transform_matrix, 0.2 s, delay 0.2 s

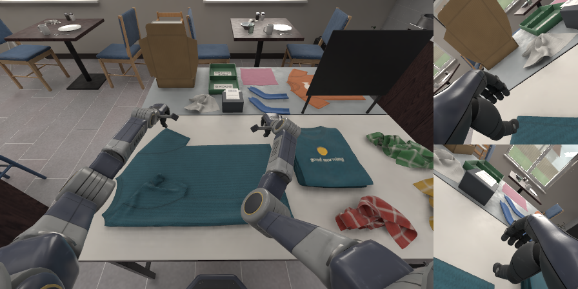R 735 -225 882, 32 0 -95, 95 0 32, 42, tips 15 18 125, 21 75 126, 4 76 126, -13 76 122, -28 78 109. L 792 244 891, 32 -1 -95, -95 1 -32, 45, tips 15 -17 124, 21 -77 125, 4 -77 125, -12 -77 122, -27 -79 110. Base. Head 0 48. Camera 115 0 1469, 67 0 -74, 0 -100 0
right matrix: 0.004 0.948 0.319 0.735 1.000 -0.004 0.000 -0.225 0.001 0.319 -0.948 0.882; gripper: 0.042; thumb: 0.015 0.018 0.125; index: 0.021 0.075 0.126; middle: 0.004 0.076 0.126; ring: -0.013 0.076 0.122; little: -0.028 0.078 0.109
left matrix: -0.008 -0.947 0.320 0.792 -1.000 0.006 -0.007 0.244 0.004 -0.320 -0.947 0.891; gripper: 0.045; thumb: 0.015 -0.017 0.124; index: 0.021 -0.077 0.125; middle: 0.004 -0.077 0.125; ring: -0.012 -0.077 0.122; little: -0.027 -0.079 0.110
base: 0.000 0.000 0.000
head: -0.001 0.836

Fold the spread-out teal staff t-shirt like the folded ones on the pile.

right matrix: 0.003 0.984 0.179 0.701 1.000 -0.003 -0.002 -0.229 -0.001 0.179 -0.984 0.868; gripper: 0.047; thumb: 0.015 0.015 0.125; index: 0.021 0.079 0.126; middle: 0.004 0.078 0.126; ring: -0.013 0.078 0.122; little: -0.028 0.080 0.109
left matrix: 0.001 -0.985 0.175 0.767 -1.000 -0.002 -0.005 0.256 0.005 -0.175 -0.985 0.870; gripper: 0.055; thumb: 0.015 -0.012 0.124; index: 0.021 -0.082 0.125; middle: 0.004 -0.082 0.125; ring: -0.012 -0.083 0.122; little: -0.027 -0.085 0.110
